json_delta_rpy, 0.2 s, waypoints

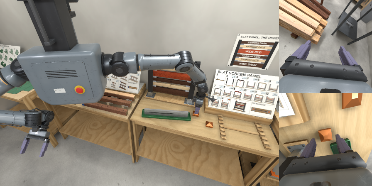R 167 -795 56, 0 0 -100, -93 38 0, 66. L -190 273 131, -78 22 -59, 11 97 22, 94. Base. Camera -659 -335 840, 81 -1 -58, -4 -100 -4

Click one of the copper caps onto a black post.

{"right": {"position": {"x": 0.0, "y": 0.3, "z": -28.3}}, "left": {"position": {"x": 0.0, "y": 0.2, "z": 0.1}}}
